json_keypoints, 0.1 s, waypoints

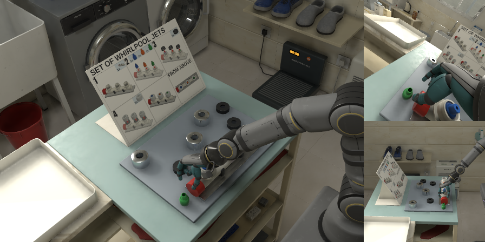R 469 178 940, -1 30 -95, 100 1 0, 24, tips 12 14 104, 12 65 106, 5 36 62. Base. Camera -15 642 1849, 51 -49 -70, -73 -68 -6
{"arm": {"points": [469.7, 141.5, 1054.9, 446.9, 177.6, 940.6, 491.0, 178.0, 940.4], "thumb": [12.4, 13.9, 104.4], "index": [12.5, 65.0, 105.7], "middle": [5.3, 36.2, 62.2]}, "base": [0.0, 0.0, 0.000]}

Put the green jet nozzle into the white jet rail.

{"arm": {"points": [469.1, 146.8, 1040.6, 450.5, 182.3, 926.0, 487.3, 182.5, 926.0], "thumb": [12.4, 19.4, 104.4], "index": [12.5, 59.5, 105.7], "middle": [5.3, 36.3, 62.3]}, "base": [-0.4, -0.7, 0.001]}
